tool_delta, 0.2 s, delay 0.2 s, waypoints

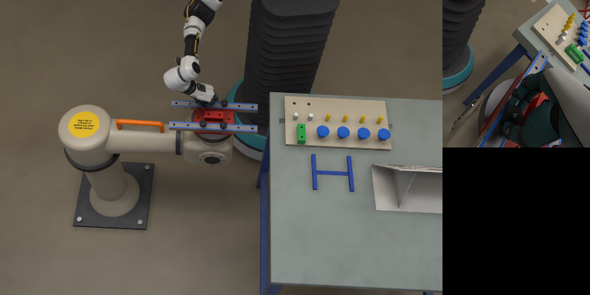R -31 1613 1073, 0 100 0, 99 0 14, 22, tips 15 28 124, 23 65 124, 6 66 124, -10 40 63, -21 39 57. Base. Camera 2524, 2 88 47, 100 -2 0

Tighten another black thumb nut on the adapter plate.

R503500500501500589485t502516495i499493499m499492498r500500496l500500497 B500500500
